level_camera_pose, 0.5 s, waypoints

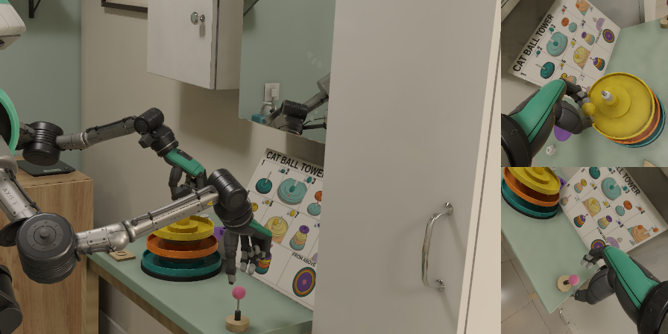R 7 575 1481, -1 100 0, 44 1 90, 53, tips 15 13 124, 24 81 125, 6 81 125, -10 40 66, -21 39 60. L -126 554 1861, 0 100 1, -99 0 13, 25, tips 15 -25 124, 24 -66 125, 6 -64 125, -10 -42 56, -22 -41 51. Base. Camera 696, 1 24 97, 100 -5 0
R502644620499600500544501590053t500500500i500500500m500500500r500500500l500500500 L469639715500600501401500513025t500500500i500500500m500500500r500500500l500500500 B500500500

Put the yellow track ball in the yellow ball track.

Rl500499500 L469644715500600501401500513010t502483496i498510497m501507498
